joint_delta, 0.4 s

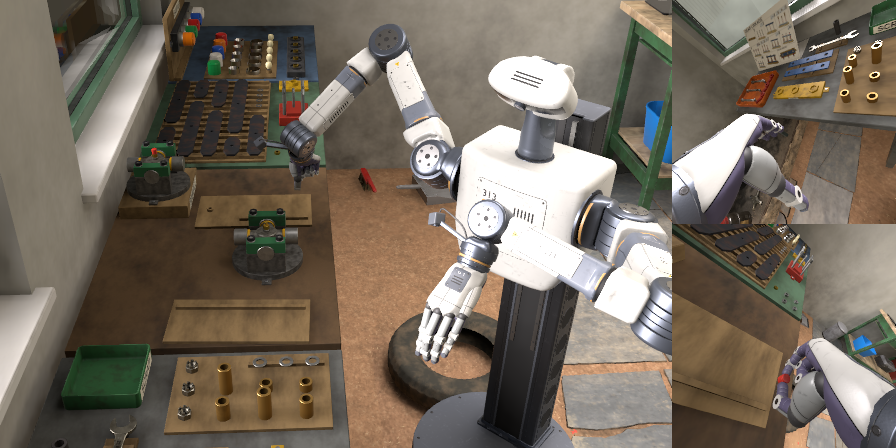R joints 40 135 -78 121 80 -78 140, 91 -646 93, 0 0 -100, -81 -59 0, 2, tips 18 34 106, 18 57 108, 7 45 63, -10 42 56, -22 42 51. L joints 101 35 -81 124 69 -97 85, 476 73 214, 0 0 -100, -100 0 0, 96, tips 15 12 123, 21 -106 124, 4 -106 125, -13 -107 122, -28 -104 102. Torso joints 601. Base. Camera 1386 609 1085, -64 -56 -52, -66 75 1

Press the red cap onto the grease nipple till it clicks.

R478487641552505455445498t500507497i501492496m500500500r500501499l500501500 L500499500499500500500500 B500500500
